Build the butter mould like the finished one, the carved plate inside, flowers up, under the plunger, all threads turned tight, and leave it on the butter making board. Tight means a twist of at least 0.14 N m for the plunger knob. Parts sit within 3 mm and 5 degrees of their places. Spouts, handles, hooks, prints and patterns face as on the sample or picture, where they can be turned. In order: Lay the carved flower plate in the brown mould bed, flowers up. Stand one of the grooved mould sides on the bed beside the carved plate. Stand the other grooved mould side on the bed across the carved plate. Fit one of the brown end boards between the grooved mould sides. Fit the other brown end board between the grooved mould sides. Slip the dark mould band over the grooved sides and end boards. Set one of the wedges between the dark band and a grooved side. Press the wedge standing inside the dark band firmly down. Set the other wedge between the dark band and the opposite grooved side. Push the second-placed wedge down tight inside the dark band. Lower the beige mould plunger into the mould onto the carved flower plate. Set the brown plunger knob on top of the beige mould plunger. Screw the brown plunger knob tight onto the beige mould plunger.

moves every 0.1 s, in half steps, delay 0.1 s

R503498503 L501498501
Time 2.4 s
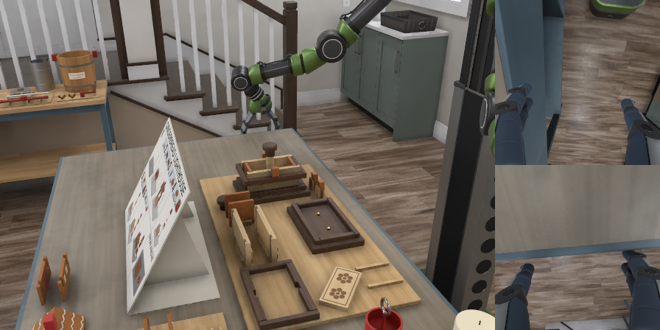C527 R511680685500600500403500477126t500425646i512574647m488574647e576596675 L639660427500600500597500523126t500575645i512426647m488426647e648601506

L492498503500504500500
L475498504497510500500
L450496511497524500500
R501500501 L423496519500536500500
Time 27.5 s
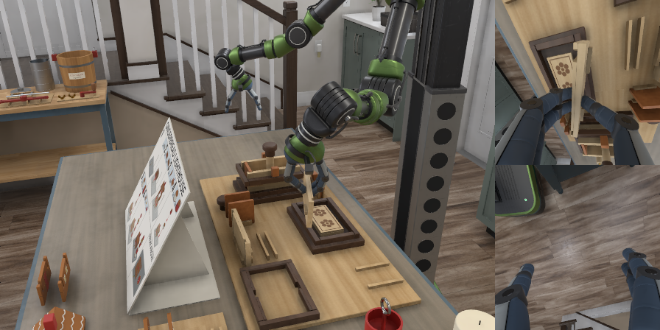C527 R494680758500600500400500499126t500425646i512574647m488574647e555596734 L535643501511597520401511502005t500512644i512489646m488489647e591606561

L505522503502470499500
hold
hold
hold
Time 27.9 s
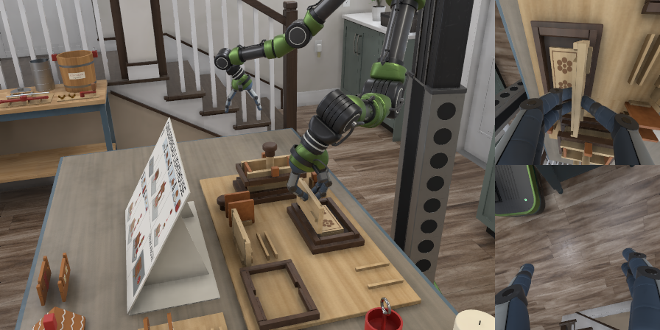C527 R494680758500600500400500499126t500425646i512574647m488574647e554596734 L536647502507597524403512480005t500512644i512489646m488489647e593609564

L503498503
hold
hold
L503498503497502497500
L501498504498502494500
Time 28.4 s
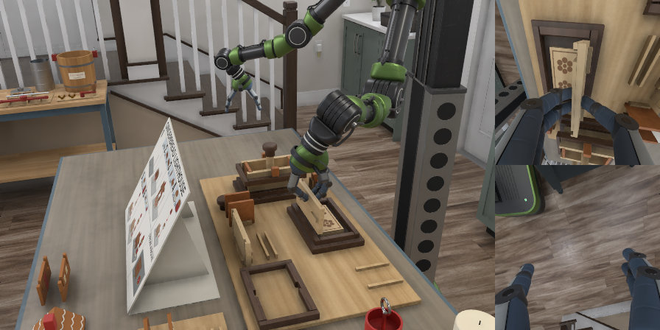C527 R494680758500600500400500499126t500425646i512574647m488574647e554596734 L536648502507597524403512480005t500512644i512489646m488489647e593609564

L501496504498502491500
L500496503498502491500
hold
hold
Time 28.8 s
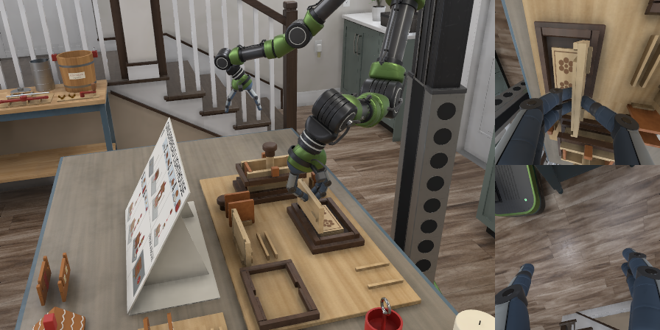C527 R494680758500600500400500499126t500425646i512574647m488574647e554596734 L536648502511597522403516481005t500512644i512489646m488489647e592609564

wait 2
L503500503
L503502503502500499500
L504506502
L503508500t500474486i500524487
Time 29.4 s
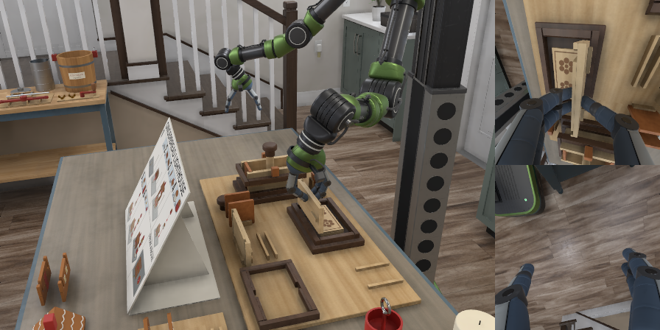C527 R494680758500600500400500499126t500425646i512574647m488574647e554596734 L536648502512597522403517481005t500512644i512489646m488489647e592609564

L503508500
L501510502
L503510503
L504510502
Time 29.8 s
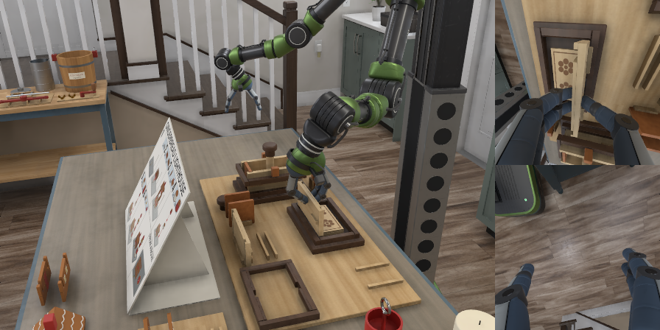C527 R494680758500600500400500499126t500425646i512574647m488574647e554596734 L536649502513597523403517481005t500512644i512489646m488489647e592608564

L504510502
L504512502
L504514502
L504518502
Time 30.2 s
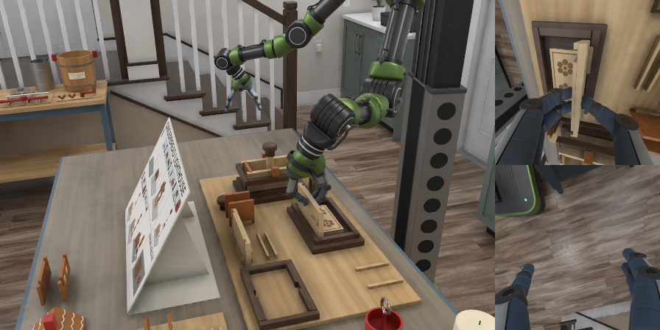C527 R494680758500600500400500499126t500425646i512574647m488574647e554596734 L536651502513597523403517481005t500512644i512489646m488489646e592608564

L504518502
L504518502
L504516502
L504516502
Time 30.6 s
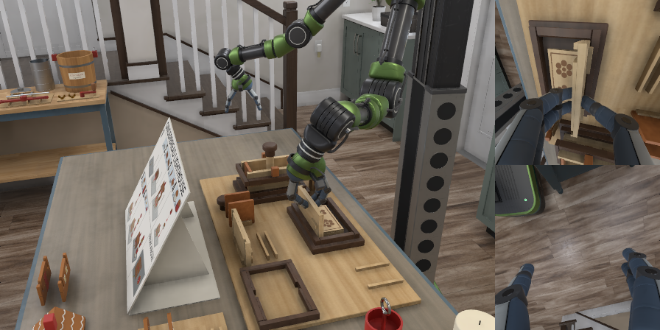C527 R494680758500600500400500499126t500425646i512574647m488574647e554596734 L536653502513597523403517481005t500512644i512489646m488489646e592609565

L503516503
hold
hold
hold
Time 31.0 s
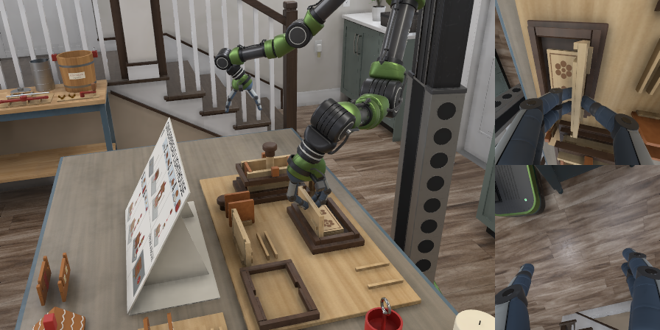C527 R494680758500600500400500499126t500425646i512574647m488574647e554596734 L536653502512597522403517481005t500511644i512489646m488489646e592609565

L504512502t500481491i500518491m500520491
L504506502t500493497i500507497m500507497
L504502502t500501500i500499500m500499500
L503498503t500502500i500498500m500498500
L503484503t500503500i500498500m500498500
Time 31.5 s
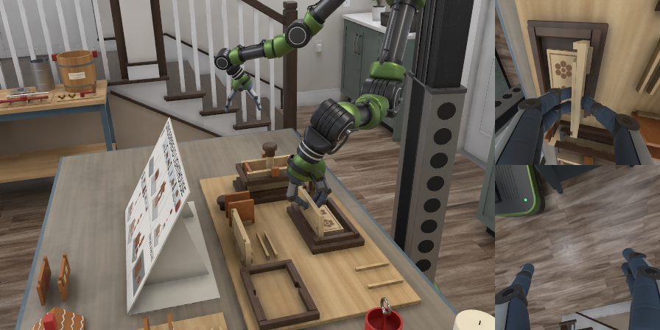C527 R494680758500600500400500499126t500425646i512574647m488574647e554596734 L536653502513597523403517481009t500513644i512487646m488487647e592609565

L501466502t500504500i500497500m500497500
L493452498497500500500t500507501i500494500m500493500
L479446491492500499500t500505501
L448452482486500499500t500504501
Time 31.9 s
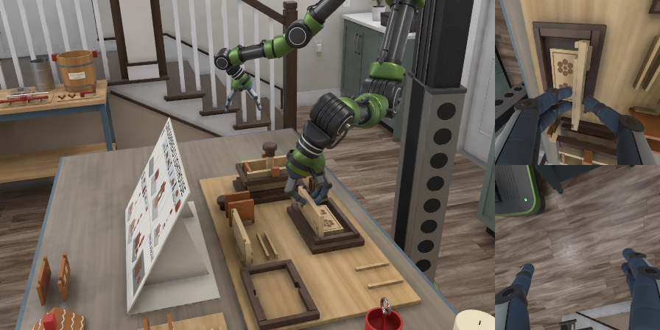C527 R494680758500600500400500499126t500425646i512574647m488574647e555596734 L535649502513597522403517481019t500519645i512483646m488482647e592609564

L414464470477500498500
L388478458469502498500
L375492455463502497500
L370500453461500497500
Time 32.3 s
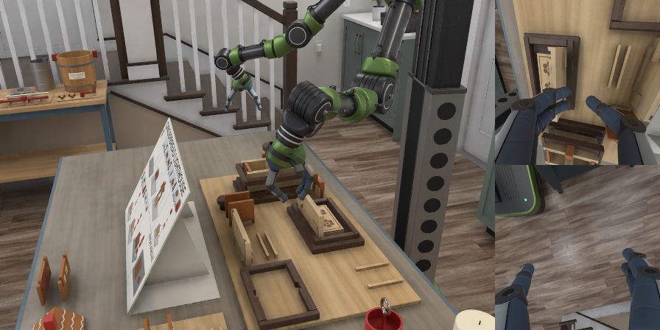C527 R494680758500600500400500499126t500425646i512574647m488574647e554596734 L522644496515598510404516479024t500521645i512480646m488479647e585604561

L372506454461500497500
L380510458465500499500
L395514463470502499500
L421520472479502500500
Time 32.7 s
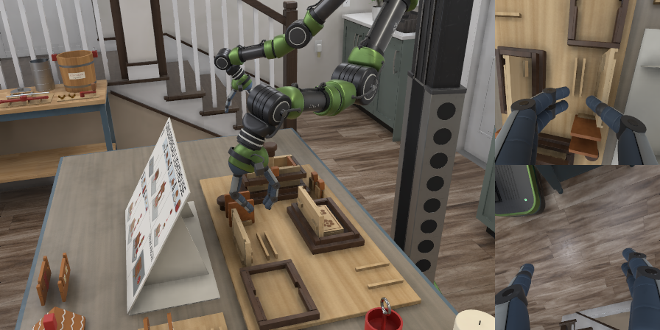C527 R494680758500600500400500499126t500425646i512574647m488574647e555596734 L502645488517598491404514476024t500521645i512480646m488479647e573596559

L449522483486500502500
L474518491491500502500
hold
hold
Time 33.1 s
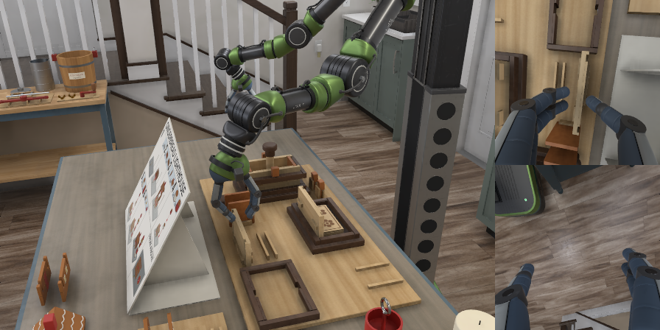C527 R494680758500600500400500499126t500425646i512574647m488574647e555596734 L493648485517597483404512475024t500521645i512480646m488479647e565589557

hold
hold
hold
L503508503
L503518503
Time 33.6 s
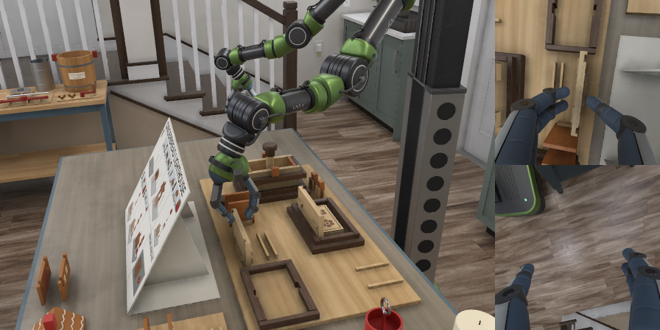C527 R494680758500600500400500499126t500425646i512574647m488574647e555596734 L493649485516597483404512475024t500521645i512480646m488479647e565589557

L504526502
L504530502
L504530502
L504528502498500501500
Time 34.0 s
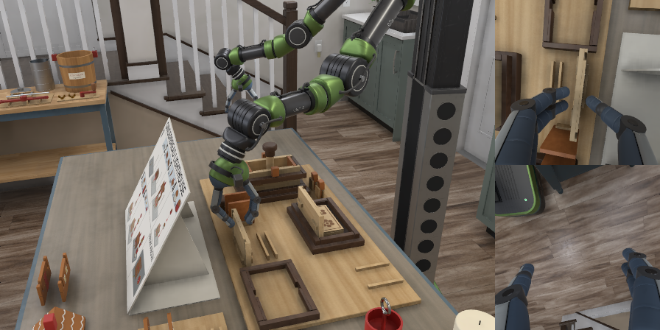C527 R494680758500600500400500499126t500425646i512574647m488574647e555596734 L493653485517597483404512475024t500521645i512480646m488479647e565589557

L504520502
hold
hold
hold
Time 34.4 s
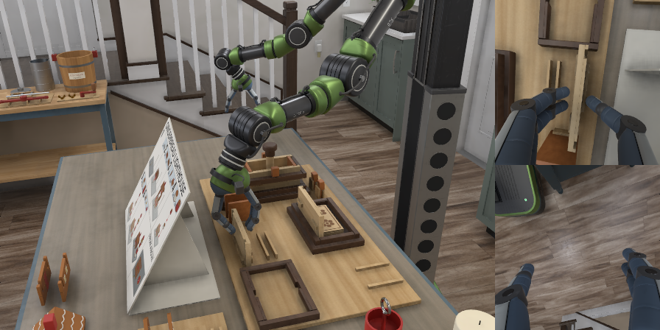C527 R494680758500600500400500499126t500425646i512574647m488574647e555596734 L493657485516597482404512475024t500521645i512480646m488479647e565589557

hold
Lt500496500i500503500m500505499
L501498502t500495500i500504500
L501500502m500505500
Lt500495500i500504500m500504500
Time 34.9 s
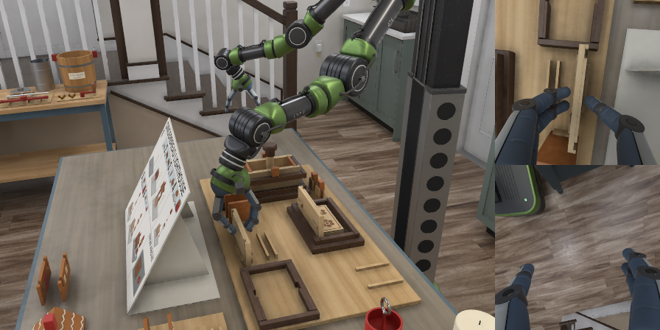C527 R494680758500600500400500499126t500425646i512574647m488574647e555596734 L493657485516597482404511475019t500518645i512482646m488482646e565589557

L503500503t500495500i500504500m500504500
Lt500495500i500504500m500505500
L504488502t500495500i500504500m500505500
L505472503t500499500i500501500m500501500
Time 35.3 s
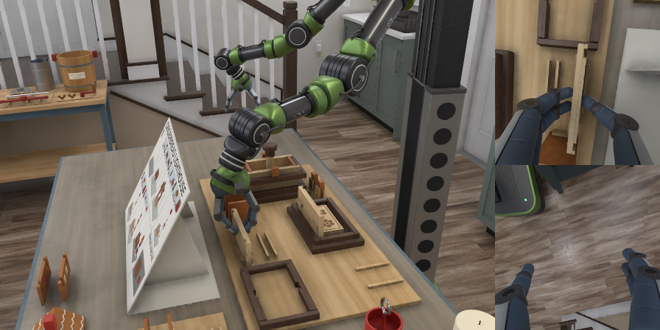C527 R494680758500600500400500499126t500425646i512574647m488574647e555596734 L493657485516597482404511475010t500513646i512486646m488487647e565589557

L511456504t500488494i500508496m500508496
L521442509t500477487i500517492m500517491
L547434518t500471482i500523489m500523488
L573428527t500473483
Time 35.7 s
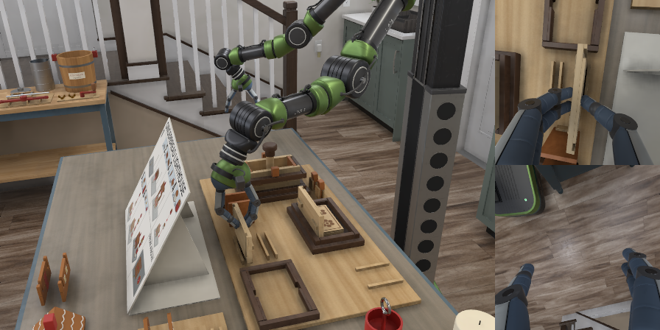C527 R494680758500600500400500499126t500425646i512574647m488574647e555596734 L494652485516597482404511475006t500511645i512487646m488488646e567591558

L598432538i500523489m500523489
L613436543t500474484
L623442545
L625446546
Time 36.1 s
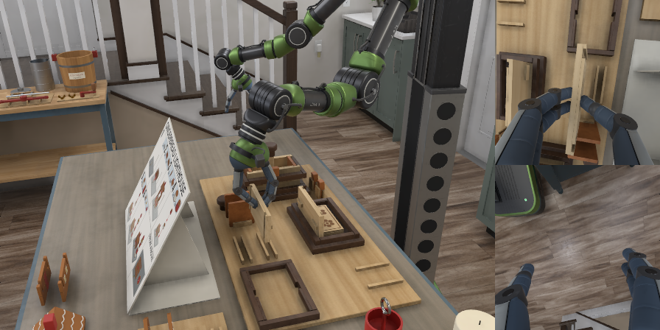C527 R494680758500600500400500499126t500425646i512574647m488574647e555596734 L507642490515597482404511475005t500510644i512487646m488488646e576601564

L625448546
L625450546
L627454547
L627462547
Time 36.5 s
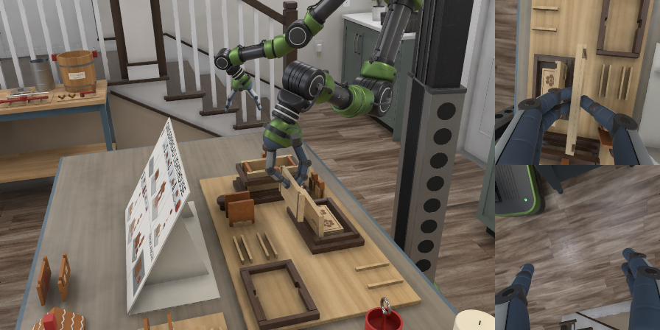C527 R494680758500600500400500499126t500425646i512574647m488574647e555596734 L526634497515597482404510475005t500510644i512487646m488488646e588610571

L617480545
L606502538
L584530531
L565554524500500500500
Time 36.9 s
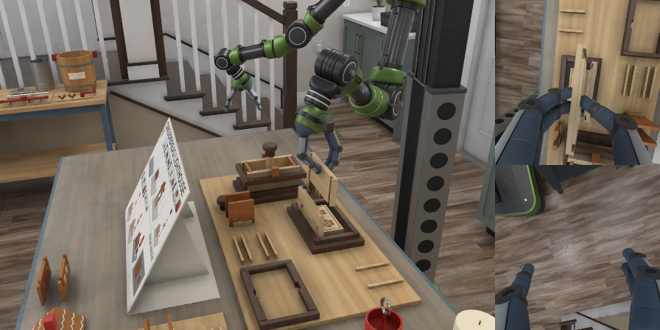C527 R494680758500600500400500499126t500425646i512574647m488574647e554596734 L545630503515597482404511476005t500510644i512487646m488488646e598616578

L546572516
L530578511
L518572506
L511560504t500475485i500524488m500524488
